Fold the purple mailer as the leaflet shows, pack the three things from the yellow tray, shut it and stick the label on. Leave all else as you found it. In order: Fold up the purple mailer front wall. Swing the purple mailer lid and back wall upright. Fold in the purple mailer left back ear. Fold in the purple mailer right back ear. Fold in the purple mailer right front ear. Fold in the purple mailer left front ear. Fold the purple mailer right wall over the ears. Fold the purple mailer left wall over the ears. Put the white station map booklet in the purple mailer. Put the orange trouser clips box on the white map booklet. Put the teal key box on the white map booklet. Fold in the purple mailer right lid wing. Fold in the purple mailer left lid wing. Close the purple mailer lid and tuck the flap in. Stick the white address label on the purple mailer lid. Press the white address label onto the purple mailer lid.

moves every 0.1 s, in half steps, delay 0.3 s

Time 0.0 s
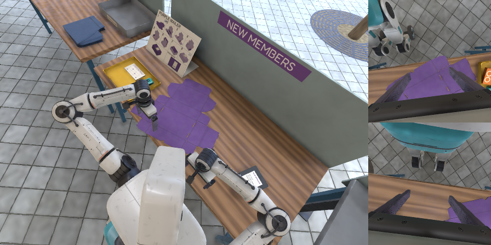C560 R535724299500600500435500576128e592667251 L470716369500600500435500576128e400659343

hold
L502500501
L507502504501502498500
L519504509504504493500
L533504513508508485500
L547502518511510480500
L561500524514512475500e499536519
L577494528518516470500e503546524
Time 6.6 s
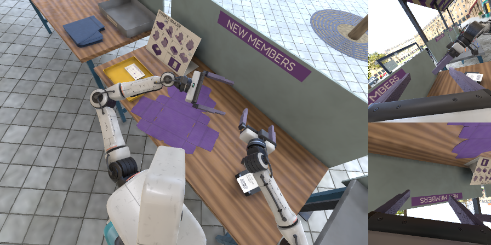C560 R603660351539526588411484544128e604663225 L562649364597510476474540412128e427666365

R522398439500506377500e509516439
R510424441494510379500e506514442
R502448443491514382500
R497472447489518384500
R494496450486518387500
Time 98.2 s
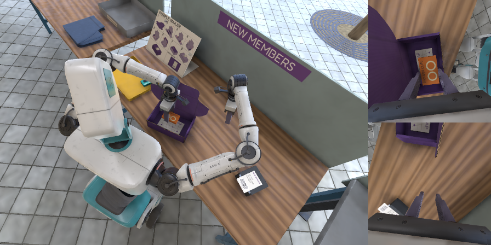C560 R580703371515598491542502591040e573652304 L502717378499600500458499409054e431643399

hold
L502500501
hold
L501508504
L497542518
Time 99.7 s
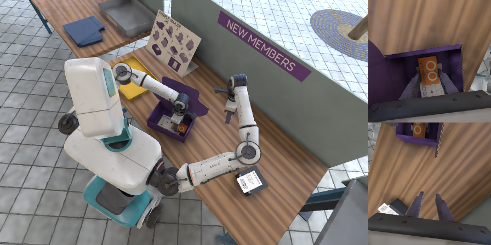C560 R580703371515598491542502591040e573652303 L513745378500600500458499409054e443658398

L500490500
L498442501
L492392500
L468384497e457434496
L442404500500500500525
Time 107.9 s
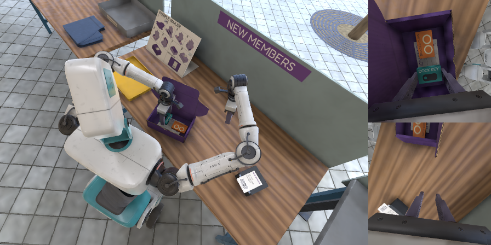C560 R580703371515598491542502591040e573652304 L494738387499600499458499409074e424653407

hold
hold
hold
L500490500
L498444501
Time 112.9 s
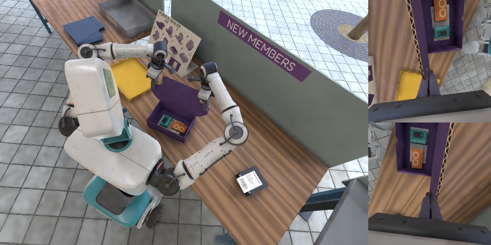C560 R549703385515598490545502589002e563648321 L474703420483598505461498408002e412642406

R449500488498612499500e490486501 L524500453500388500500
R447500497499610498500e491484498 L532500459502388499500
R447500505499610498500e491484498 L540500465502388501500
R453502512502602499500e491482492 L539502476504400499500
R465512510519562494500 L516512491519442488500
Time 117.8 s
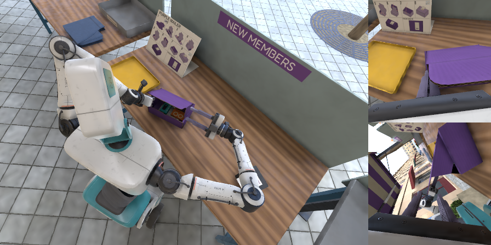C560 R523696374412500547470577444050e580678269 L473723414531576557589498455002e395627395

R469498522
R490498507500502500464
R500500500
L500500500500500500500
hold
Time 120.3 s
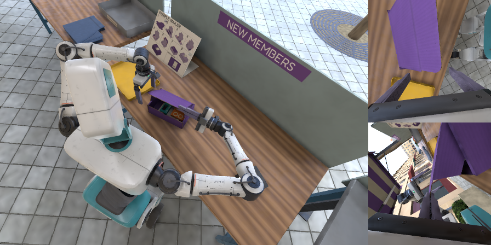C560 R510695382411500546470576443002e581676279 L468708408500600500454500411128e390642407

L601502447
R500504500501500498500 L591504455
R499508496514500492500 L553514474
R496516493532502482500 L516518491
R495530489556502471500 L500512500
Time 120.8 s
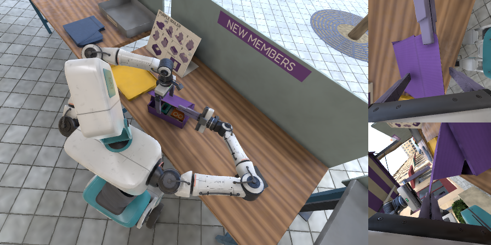C560 R510695382411500546470576443002e581676279 L495709394500600500454500411128e418639402

R494540487576500459500 L498506501500500500500
R495546491587500454500e499522498
R497548497592500452500e499522502 L501502502500500500480
R502548506594500452500e500526508 L504502507
R506546513594500452500e500528515 L507504517500500500460
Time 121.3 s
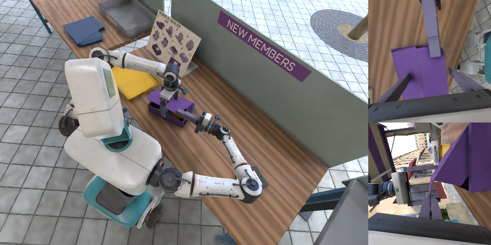C560 R509702379411500546492599486002e581681277 L499712392500600500454500411128e425641400

R509540518590502453500e499526519 L510504520500500500465
R513530523579502458500 L509504518500502500473
R509514516547502476500 L509506518
R504502507516504491510 L509508518499500502500
R499496498 L506506513
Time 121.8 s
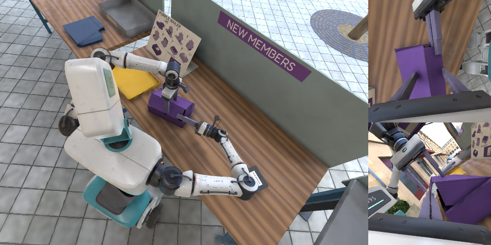C560 R510715381411500545532570564002e581688281 L501712396501600500454501411075e426642401

R498494494
R497496497500500500500
R500500500
hold
hold
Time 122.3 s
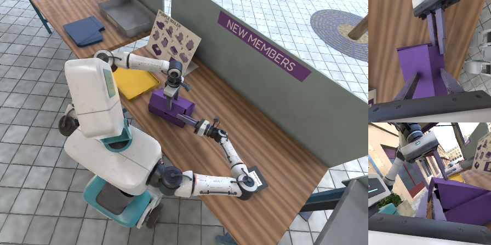C560 R511715382411500547538558572012e581690281 L503713398499600499454499411071e428644401

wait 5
R502500501
hold
hold
R505500496
R540500480
R576502469501498498500
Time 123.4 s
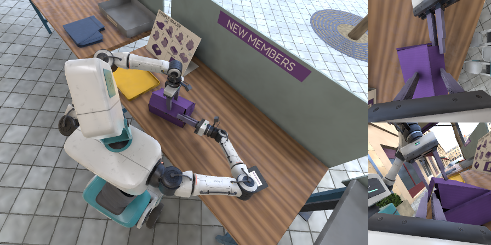C560 R511715382411500546538558572012e581690281 L503713398499600499454499411071e428644401

R579506498505492482500
R560508543509484466500
R543512583513478450500e500472613
R536516610516474439500
R535514621518472434500
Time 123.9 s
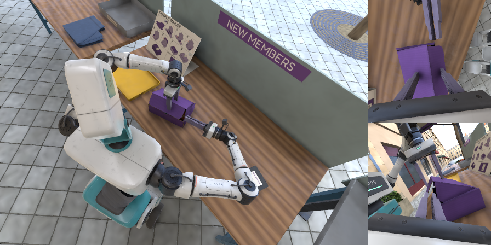C560 R524716379411504545540555574012e581688278 L503713398499600500454499411071e428644401

R535514621518472434500
R530514610516476439500
R524514595514480448500
R512520584512484457488
R475536572508490471500
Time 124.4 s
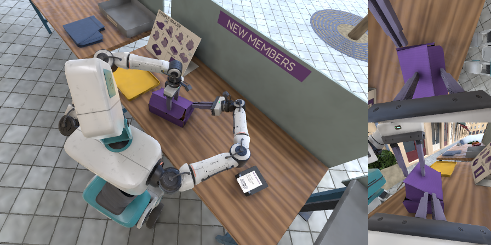C560 R535719407416547526540520590012e574680316 L503713398499600500454499411071e428644401

R438550560504496486500 L504502505503500497491
R424556545 L510506512510500493500
R422550527e492510507 L513510515518498491483
R431538499 L510512512522498489500
R447522482 L504514505524500489482
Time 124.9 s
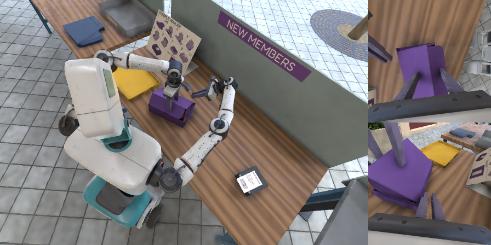C560 R532727428432570521531501595012e555678342 L503713399500600500454500411071e428644401

R465514479 L500520500525500486500
L500526500527500486500
L499530498525500486500e495472483
L495528491519500488526
L489524478507502496500
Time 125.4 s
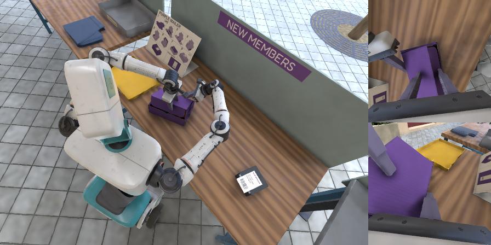C560 R518734430433571523532499595000e558677340 L504716400510598520456522413054e425639399

R502502493 L485524469495502504531
R538464493 L488524472484500509500
R571428488500500500500 L491524484477500513500
R587414477 L493522490473500514500
R588426460498500501540 L495524491475500514500
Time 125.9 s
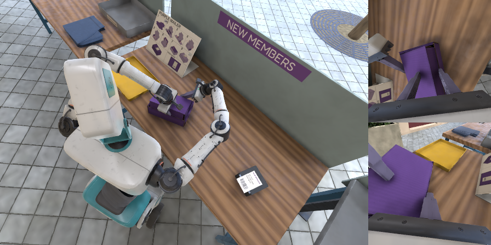C560 R517734429433571522531500595000e558677340 L502723395516594531457534416071e424635396

R586436446497504505540 L496522495478500511500
R576448432492512515540 L495520504486500508500
R555468411482528532540e568498399 L490512530499500502500
R540482395476542545500 L491504555511500495500
R533486386471546552500 L500500565516500491500
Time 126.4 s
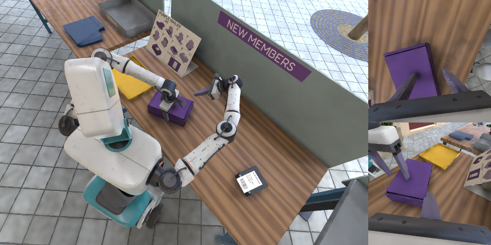C560 R539714420432570523533501595005e563670333 L501728392506599510455512412085e426643402

R531486387471546552500 L515502564518500491500
R534488388471546552500 L525506570520500490500
R536490387471546552500 L533506570520500490500e513500494
R538490389470546553500 L535508569520500490500
R540490388471546552500 L527492557519500492460
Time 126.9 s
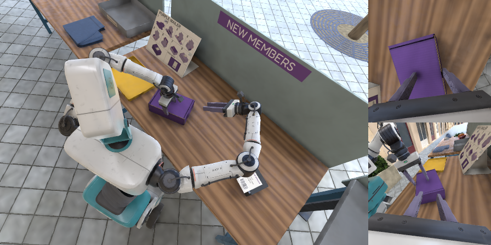C560 R551708392420546538557538573045e580674295 L501730406510598518455521413086e422645404

R542490388471546552500 L504450520509502495460
R542490388471546552500 L475418484502512501460
R542492388473546552500 L436430465498538509460
R547494388473546552500e410522385 L407456459494558516460
R547494388471544552500e401516398 L394468458493566519462
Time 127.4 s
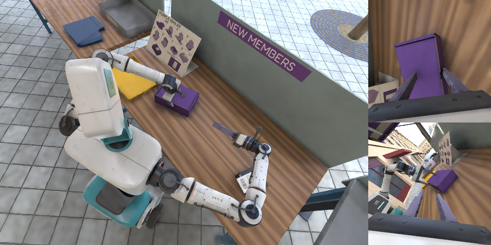C560 R562705361427521565551581531045e574682252 L507727420517593533457537418078e423643403

R546496387471544550500 L391470455493568519500
R548498386471546550500 L388472453493568519500
R548498386473546550500 L387472456493568519500
R547500384473546552500 L387472456494568521500e410516491
R543500398476540545500 L387470456494568521500e419516486
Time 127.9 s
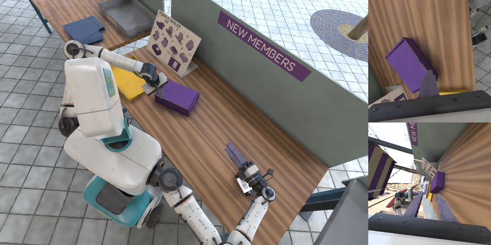C560 R573703333452511587514599495045e548686221 L486713411519596522422528444000e397639405

R523500443486522525500 L387468454494568521500e425518484
R506500486 L400474463493558519500
L442488479495532512500
L481496493498510507500
hold
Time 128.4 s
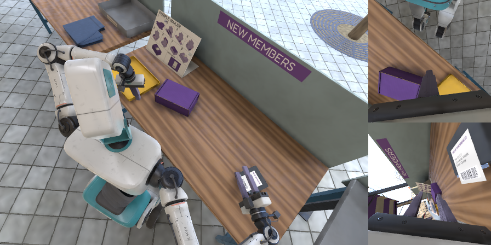C560 R585703303484520597464590476045e527675210 L453704398511599506401511509000e371644403

hold
L451488483496528507500
L411476468494552514500
L434482475496538509500
L477494492499514504500
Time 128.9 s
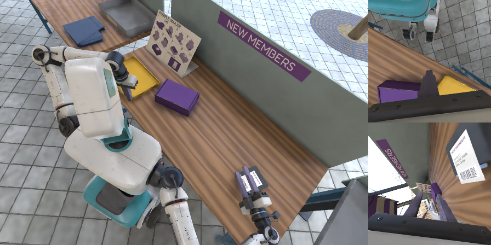C560 R585703303484520597464590476045e527675210 L445702395506600503403505523000e367645402

hold
hold
B500500499
B500500489
B500500472
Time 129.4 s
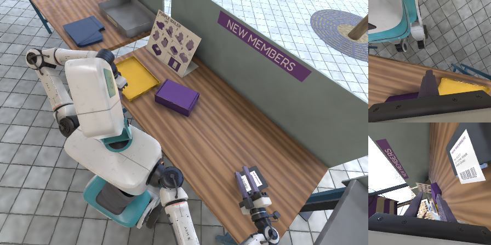C560 R585703303484520597464590476045e528675210 L433699391500600500412500547000e360649400

R501500498 L502500499 B500500455
B500500448
R499500498 L502500499 B500500450
B500500462
B500500480
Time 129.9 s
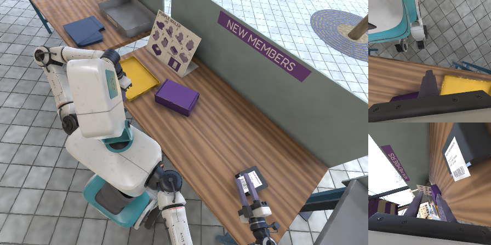C560 R585703292491520598462590478045e520675204 L440699392500600500415500553000e368648407

R501500502 L498500501
R501500504
hold
hold
hold
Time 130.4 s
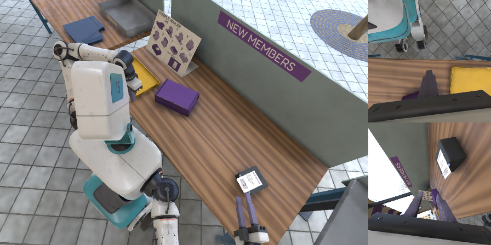C560 R583703275503520598460590483045e508675196 L451699391500600500422500563000e381648415

R510540512
R520580525
R524594531
R521588529
R514560519
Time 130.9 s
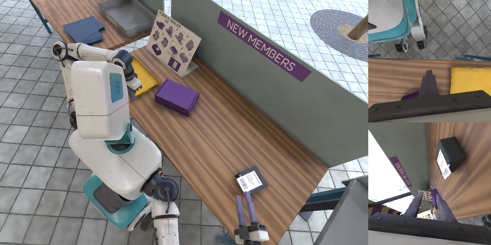C560 R584706277503520598460590483045e510676196 L450699392500600500422500563000e381648415

R509530508
R503510503
R501504502498500501500
hold
hold
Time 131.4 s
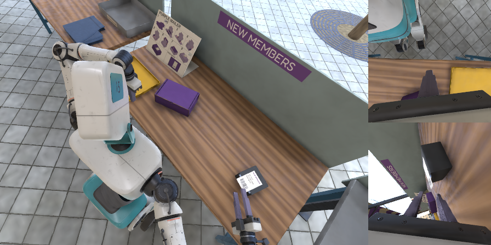C560 R589725283502519598460590483045e520683198 L450699391500600500422500563000e381648415

R512506513500500500485 L530510533489468497500
R524514524 L563518565480434495500
R530518533e537518512 L575524578476424497500e527512515
R525518528500498500462 L574522576477424494500e527510513
R515510516 L575520578479422494500e529510512
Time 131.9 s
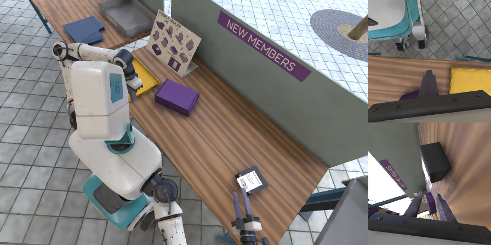C560 R589726284502520598460590483045e522683199 L453699394501600497417503555000e381649415

R504500505 L578522581479422494500e533512513
R488488495 L580522583477422492500e533514513
R468470489 L580522583477422492500e534512511
R443446477 L578520581479422494500
R441424478 L578516581479422494500
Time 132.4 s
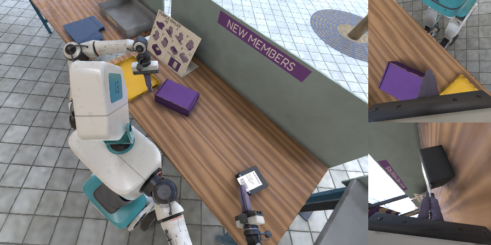C560 R594728289501518598461591484004e528686201 L473705415514597479402511484000e390653419

R440436509500496500500 L579518585477422492500
R440456545502490499500 L574520581479426494500
R442476579502486499500e504496501 L546512551488454495500
R440490603504484499500e529506506 L518502518497484497500
R439496614503482497500e550512513 L505498503501496498500
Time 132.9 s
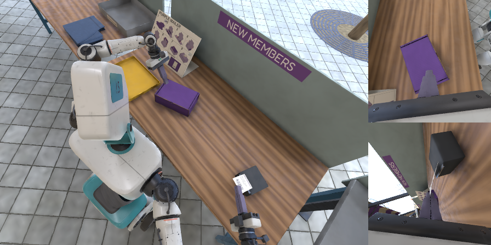C560 R582714287501520598461590482000e513679197 L495711438536590476439503421000e402657422

R440498615503482497500e561512516 Le498498499
R442498615504482499500e573512522
R441498613503482497500e584510532 L500498500
R442500615501484498500e592512544
R442500615501484498500
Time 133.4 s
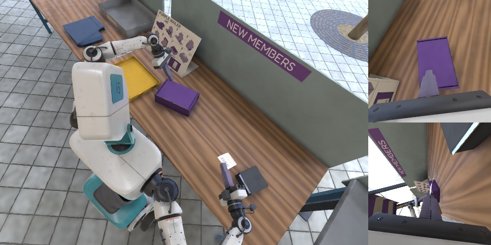C560 R565710315486518597465591478000e522680199 L501713444542588480457500410000e406658423

R442498615503484497500
R442498615503484497500
R442498615501484498500
R442498615501484498500
R444500614503484497500
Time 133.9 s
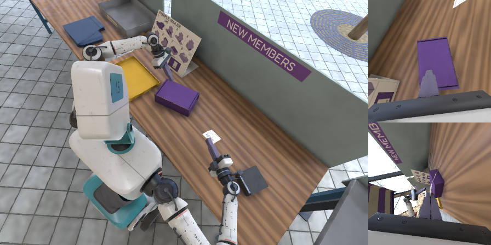C560 R551710343472516595470592475000e548682213 L501712444542588480457500410000e406658423

R444500614503484497500
R442500617503484497500
R442500617501484498500
R444498616501484498500
R444498614503484497500e505498644
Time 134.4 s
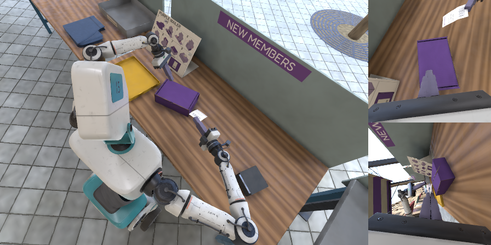C560 R533709378456515588477594473000e572684245 L501712444542588480457500410000e406658423

R444500614503484497500e492496638
R447500609503486497500e481500626
R462498578501490498500e479502592
R483496540501496498500
R498500515
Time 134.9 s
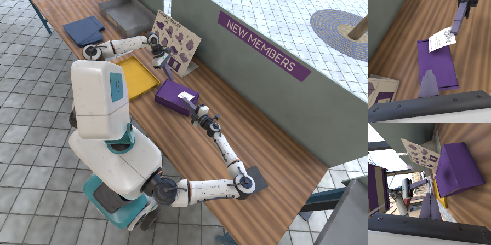C560 R516709409442514580484595472000e576685284 L501712444542588480457500410000e406658423

hold
hold
R500500500
R500506500 L504502499
R501530502500502500500 L529512494
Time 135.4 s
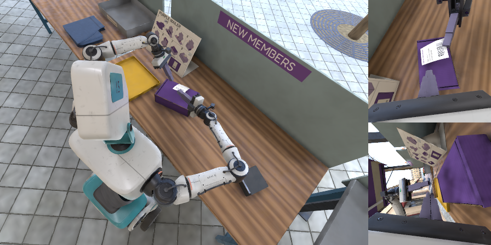C560 R511708420438514577487595472000e573685297 L501712444542588480457500410000e406658423

R499554504 L559522487500502500500
R498556499 L570532482
R496542493 L564536477
R495534489 L559538474
R495530489 L553540476
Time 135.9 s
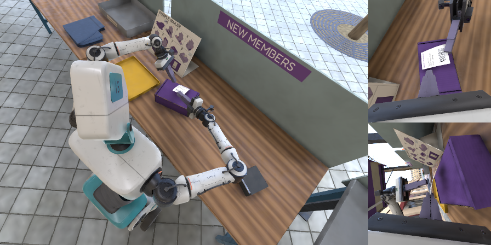C560 R511715421439514578487595472000e572690297 L507715443542588479456500410000e411659423

R496520493 L533540484
L511534495
L500520500
R500500500500500500510
hold
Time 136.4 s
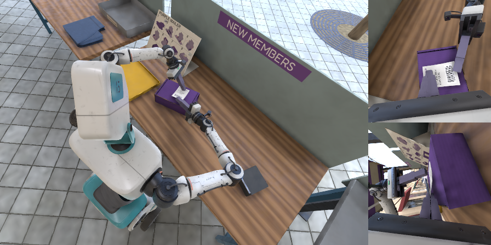C560 R510724418439514578486595472000e572697296 L522726437542588479456500410000e424663422

hold
hold
R503500497
R511496474
R521490452500500500506 L498508501
